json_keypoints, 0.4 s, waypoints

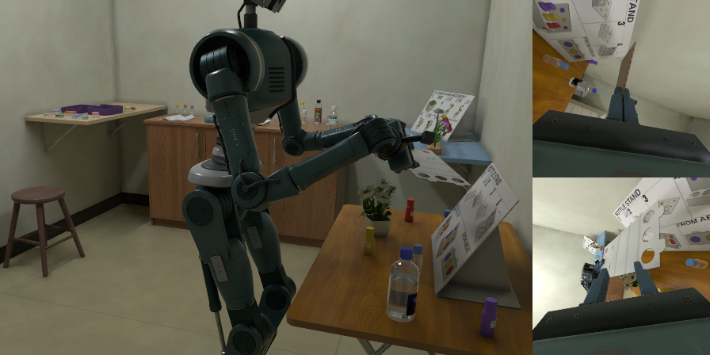R 495 -88 336, 31 89 -34, 37 -44 -82, 44. L 477 142 309, 61 -77 -17, 19 -7 98, 1. Base. Camera 542 -1323 576, -32 91 -25, 94 33 2
{"right": {"points": [457.0, -194.1, 376.6, 482.8, -73.5, 362.0, 506.5, -101.8, 309.8]}, "left": {"points": [403.5, 235.0, 330.1, 478.9, 141.7, 319.5, 475.0, 143.0, 299.3]}, "base": [0.0, 0.0, 0.000]}

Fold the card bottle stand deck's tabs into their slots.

{"right": {"points": [474.9, -179.6, 360.6, 552.6, -82.9, 355.5, 547.2, -102.8, 295.0]}, "left": {"points": [393.5, 208.5, 306.2, 490.1, 136.6, 305.9, 485.7, 133.7, 286.6]}, "base": [-0.5, 0.4, 0.000]}
